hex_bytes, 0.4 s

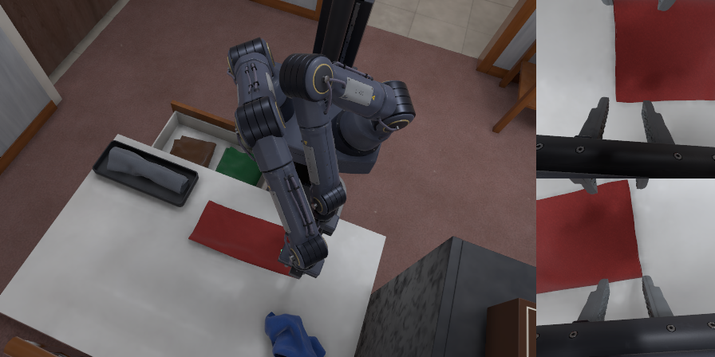R 128 1072 289, -2 100 9, 92 6 -39, 41. L 174 1080 398, -7 100 -4, -92 -5 39, 41. Base. Camera 1940, 4 88 47, 100 -5 0

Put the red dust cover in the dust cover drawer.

81388194A8227ED70AA107EA7F58E981782170DA0B800800800
